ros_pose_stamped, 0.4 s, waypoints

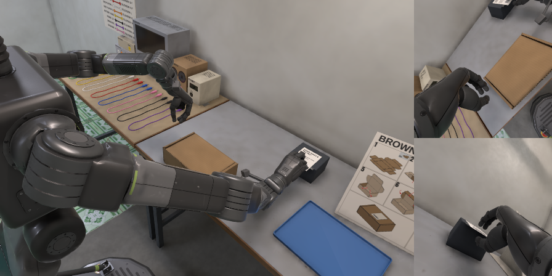R 725 -288 879, 87 0 -50, 50 0 87, 25, tips 15 27 124, 23 67 125, 6 67 125, -10 40 66, -21 39 59. L 484 100 974, -25 7 -97, -94 24 26, 8, tips 15 -35 124, 24 -58 125, 6 -58 125, -10 -41 66, -21 -39 60. Base. Camera -44 -578 1555, 56 55 -61, 73 -68 6
right_pose: {position: {x: 0.7252, y: -0.2877, z: 0.8794}, orientation: {x: 0.611, y: 0.614, z: 0.355, w: 0.353}}
right_gripper: {position: 0.0253}
right_thumb: {thumb_x: 0.0149, thumb_y: 0.0270, thumb_z: 0.1239}
right_index: {index_x: 0.0234, index_y: 0.0671, index_z: 0.1253}
right_middle: {middle_x: 0.0063, middle_y: 0.0674, middle_z: 0.1254}
right_ring: {ring_x: -0.0097, ring_y: 0.0403, ring_z: 0.0663}
right_little: {little_x: -0.0209, little_y: 0.0391, little_z: 0.0593}
left_pose: {position: {x: 0.4836, y: 0.0999, z: 0.9739}, orientation: {x: 0.606, y: -0.785, z: -0.104, w: 0.077}}
left_gripper: {position: 0.0077}
left_thumb: {thumb_x: 0.0153, thumb_y: -0.0353, thumb_z: 0.1238}
left_index: {index_x: 0.0240, index_y: -0.0579, index_z: 0.1252}
left_middle: {middle_x: 0.0059, middle_y: -0.0581, middle_z: 0.1251}
left_ring: {ring_x: -0.0095, ring_y: -0.0406, ring_z: 0.0664}
left_little: {little_x: -0.0210, little_y: -0.0392, little_z: 0.0598}
base: {forward: 0.0000, left: 0.0000, turn_left: 0.000}

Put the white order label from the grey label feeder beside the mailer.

right_pose: {position: {x: 0.7247, y: -0.2874, z: 0.8802}, orientation: {x: 0.611, y: 0.614, z: 0.355, w: 0.353}}
right_gripper: {position: 0.0181}
right_thumb: {thumb_x: 0.0149, thumb_y: 0.0310, thumb_z: 0.1249}
right_index: {index_x: 0.0234, index_y: 0.0621, index_z: 0.1253}
right_middle: {middle_x: 0.0063, middle_y: 0.0624, middle_z: 0.1254}
right_ring: {ring_x: -0.0098, ring_y: 0.0403, ring_z: 0.0664}
right_little: {little_x: -0.0206, little_y: 0.0391, little_z: 0.0595}
left_gripper: {position: 0.0078}
left_thumb: {thumb_x: 0.0154, thumb_y: -0.0351, thumb_z: 0.1239}
left_index: {index_x: 0.0236, index_y: -0.0587, index_z: 0.1251}
left_ring: {ring_x: -0.0095, ring_y: -0.0406, ring_z: 0.0665}
left_little: {little_x: -0.0208, little_y: -0.0392, little_z: 0.0599}
base: {forward: 0.0001, left: 0.0000, turn_left: 0.000}
